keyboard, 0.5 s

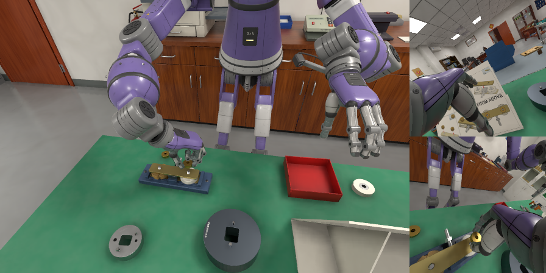R -68 451 422, -1 100 0, 91 1 42, 19, tips 14 27 124, 23 62 125, 6 61 125, -10 43 56. L 259 307 332, -8 90 -42, -2 42 91, 96, tips 15 12 123, 21 -106 124, 4 -106 125, -13 -107 122. Base. Camera 534, -3 65 76, 100 5 0

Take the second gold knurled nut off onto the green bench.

R> d26 f9 w59 k1 e39 x15
